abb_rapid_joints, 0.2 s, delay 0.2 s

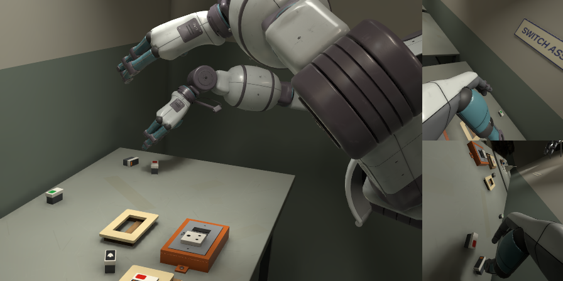R joints 124 39 -80 85 106 -52 -74, 906 -62 940, 56 13 -82, -22 98 1, 27, tips 21 25 153, 22 92 155, 9 54 93. L joints 43 118 31 131 87 -74 150, 614 317 1264, 72 -43 -55, -34 -90 26, 119, tips 21 14 152, 30 -130 154, 6 -130 154. Torso joints 274. Base. Camera -47 1185 1420, 49 -82 -28, -85 -53 7
T_ROB_R: MoveAbsJ [123.8,39.5,-79.7,85.5,106.4,-51.9,-74.2], vmax, fine, tool0;
T_ROB_R: g_MoveTo 27.4;
T_ROB_R: Set_thumb [21.2,25.1,153.3];
T_ROB_R: Set_index [22.1,91.6,155.0];
T_ROB_R: Set_middle [8.8,54.1,93.1];
T_ROB_L: MoveAbsJ [43.1,117.9,31.1,130.8,86.9,-73.8,150.2], vmax, fine, tool0;
T_ROB_L: g_MoveTo 119.0;
T_ROB_L: Set_thumb [21.4,13.5,151.9];
T_ROB_L: Set_index [29.9,-129.6,153.6];
T_ROB_L: Set_middle [5.8,-130.1,154.5];
Set_torso [273.7];
Set_base [0.0,0.0,0.0];

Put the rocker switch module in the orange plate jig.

T_ROB_R: MoveAbsJ [124.1,42.0,-85.6,93.2,85.5,-34.3,-57.4], vmax, fine, tool0;
T_ROB_R: g_MoveTo 35.8;
T_ROB_R: Set_thumb [21.2,19.0,153.2];
T_ROB_R: Set_index [21.6,97.2,155.0];
T_ROB_R: Set_middle [8.0,54.3,92.8];
